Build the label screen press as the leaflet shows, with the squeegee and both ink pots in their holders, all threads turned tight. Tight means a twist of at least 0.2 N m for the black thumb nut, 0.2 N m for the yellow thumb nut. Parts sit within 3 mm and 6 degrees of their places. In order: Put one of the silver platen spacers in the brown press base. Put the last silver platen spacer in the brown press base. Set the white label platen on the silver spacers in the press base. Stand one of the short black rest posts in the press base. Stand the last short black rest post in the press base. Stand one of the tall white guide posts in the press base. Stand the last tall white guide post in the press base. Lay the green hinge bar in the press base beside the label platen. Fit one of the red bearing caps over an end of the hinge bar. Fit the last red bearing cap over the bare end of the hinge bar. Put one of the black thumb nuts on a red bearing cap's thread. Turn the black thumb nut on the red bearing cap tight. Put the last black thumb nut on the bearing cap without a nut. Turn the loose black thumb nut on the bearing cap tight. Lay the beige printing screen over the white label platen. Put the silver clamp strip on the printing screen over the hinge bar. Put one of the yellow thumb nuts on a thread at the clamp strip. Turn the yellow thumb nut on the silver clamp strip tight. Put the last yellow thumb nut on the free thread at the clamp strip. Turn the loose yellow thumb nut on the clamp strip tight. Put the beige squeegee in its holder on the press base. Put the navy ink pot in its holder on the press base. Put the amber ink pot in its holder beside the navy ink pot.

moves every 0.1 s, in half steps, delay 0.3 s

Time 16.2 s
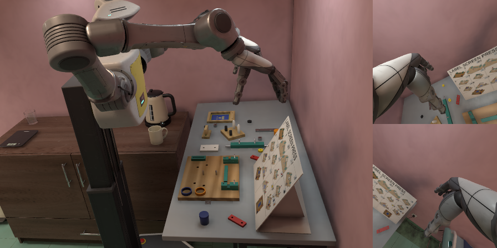C527 R536593456500600500600500496104t509490633i525612635m507613635r489613631e426537429 L552612570500600500400500504073t509510633i517389635m506453585r489457573e518575660

L508552535500502500500t502490500i500509500
L514578550500504500500t501491500i500510500
L518596561498504499500t502491500i500510500
L518602563498504499500t502491500i500510500
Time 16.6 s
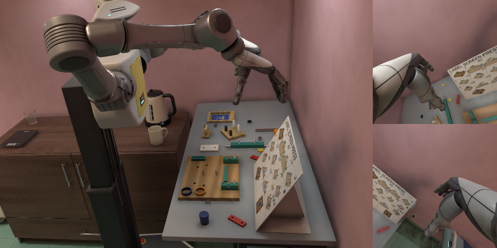C527 R536593456500600500600500496104t509490633i525612635m507613635r489613631e426537429 L552615572500600500400500504064t510504634i516395636m506453580r489457571e518577662

L518602563500504500500t502490500i500510500e469560552
L518602561t502491500i500510500e467554548
L516600559498504499500t502491500i500511500
L518602561t501492500i500505500
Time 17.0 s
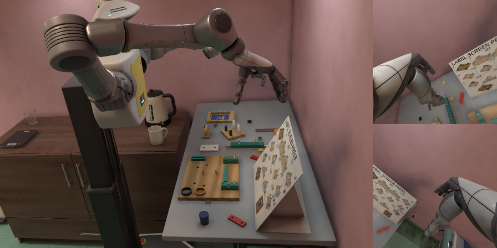C527 R537593456500600500600500496104t509490633i525612635m507613635r489613631e426537429 L556634583500600500400500507045t512492634i516408636m506453580r489457571e513590673

L521600563498502499500t501493500i500505500
L518602563500504500500t500496499i501510498m500500499r500500499e463550530
L518602563501504498500t500502500i500502500m501500500r500500501e466542526
L520604562500504497500t500501500m500500501r500500501
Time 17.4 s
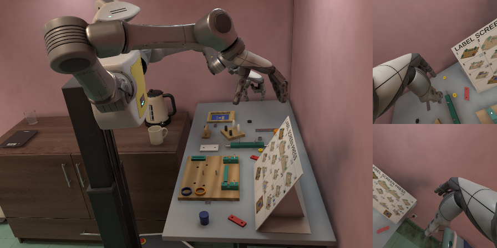C527 R536593456500600500600500496104t509490633i525612635m507613635r489613631e426538429 L561657596499600500400499510028t513480634i516420636m506453580r489457571e505602684

L518604561t500493499i500505499m500501500r500500499
L520602562498502499500t500498500i499499500m499500500r500500499
L520602562498504499500e478542505
L521602560498504499500r500500501
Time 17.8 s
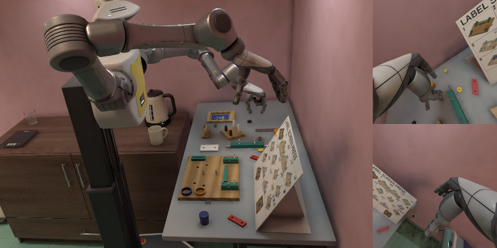C527 R536593456500600500600500496104t509490633i525612635m507613635r489613631e426537429 L566680610499600500401499513024t514479634i517423636m507453580r489457572e497613690

L520598558i500499500
L517594555500502497500
L513572544500502497500
L509546528
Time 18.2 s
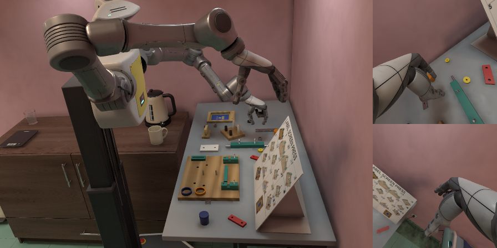C527 R536593456500600500600500496104t509490633i525612635m507613635r489613631e426537429 L570703623499600500401499516022t514476634i516423636m506453580r489457571e491622692

L504520514500500500500
hold
hold
L498498499
